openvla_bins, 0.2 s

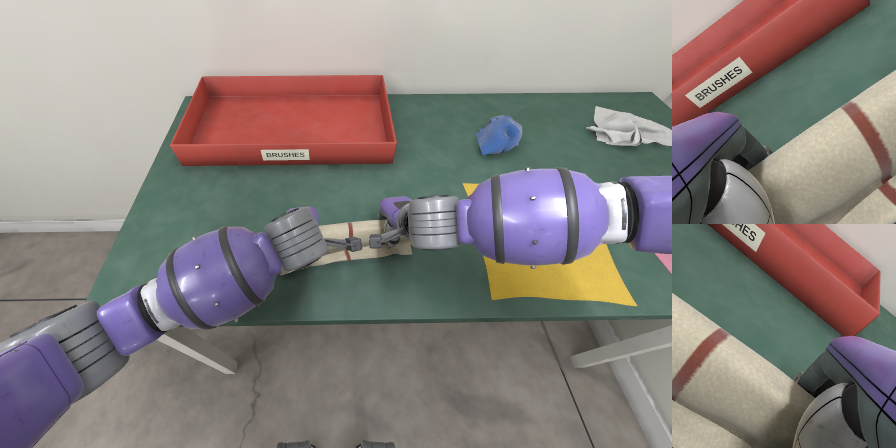R 110 26 629, 0 57 82, -14 -81 57, 13, tips 16 30 124, 21 58 125, 4 58 125, -13 54 121. L -53 45 617, 0 57 82, 14 81 -57, 20, tips 15 -26 124, 21 -62 125, 4 -62 125, -13 -72 121. Base. Head 0 55. Camera 548, 0 -57 -82

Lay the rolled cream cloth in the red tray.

128 128 128 128 128 128 29 127 127 128 128 128 128 128 128 128 128 128 128 128 128 128 128 128 128 49 128 128 128 128 128 128 128 128 128 128 128 128 128 128 128 128 128
